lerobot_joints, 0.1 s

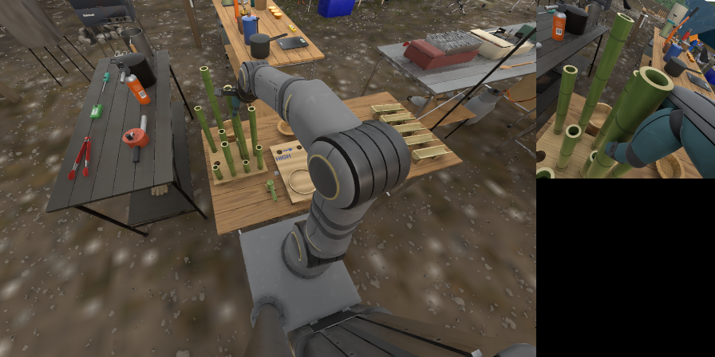R joints 4 0 11 106 8 32 18, 522 100 334, 8 32 -94, 99 -16 3, 21, tips 13 23 104, 18 56 105, 3 57 105. Torso joints 494. Base. Head -17 59. Camera 4 139 731, 50 -15 -85, -29 -96 0
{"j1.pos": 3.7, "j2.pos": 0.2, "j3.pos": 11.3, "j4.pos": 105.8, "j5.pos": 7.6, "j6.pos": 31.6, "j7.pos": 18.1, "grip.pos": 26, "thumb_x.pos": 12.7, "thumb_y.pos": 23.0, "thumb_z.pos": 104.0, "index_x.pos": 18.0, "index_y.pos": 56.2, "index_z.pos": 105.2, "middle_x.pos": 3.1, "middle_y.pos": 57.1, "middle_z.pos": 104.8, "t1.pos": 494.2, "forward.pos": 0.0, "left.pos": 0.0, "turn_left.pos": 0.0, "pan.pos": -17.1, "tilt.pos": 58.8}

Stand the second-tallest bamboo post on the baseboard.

{"j1.pos": 8.2, "j2.pos": -1.5, "j3.pos": 6.4, "j4.pos": 107.8, "j5.pos": 12.3, "j6.pos": 31.6, "j7.pos": 9.0, "grip.pos": 8, "thumb_x.pos": 14.6, "thumb_y.pos": 38.0, "thumb_z.pos": 99.3, "index_x.pos": 17.4, "index_y.pos": 45.3, "index_z.pos": 102.1, "middle_x.pos": 3.4, "middle_y.pos": 52.5, "middle_z.pos": 103.1, "t1.pos": 494.2, "forward.pos": 0.0, "left.pos": 0.1, "turn_left.pos": 0.0, "pan.pos": -17.0, "tilt.pos": 58.8}
